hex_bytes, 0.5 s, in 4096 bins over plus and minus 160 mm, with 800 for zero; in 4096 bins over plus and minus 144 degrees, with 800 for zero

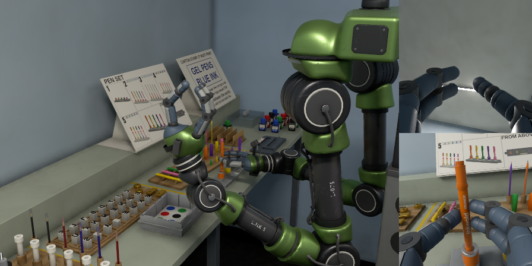R 87 593 1577, -89 0 45, 45 0 89, 8, tips 0 -13 145, 12 12 147, -12 12 147. L -15 198 918, 17 -98 -14, -92 -21 34, 16, tips 0 17 145, 12 -16 146, -12 -16 147. Base. Camera 1545, 0 30 95, 100 0 0

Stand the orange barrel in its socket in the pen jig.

7B880181A800800800FFF800800800800800800800800800800800800800800800DF8800800800800800800800800800800800800
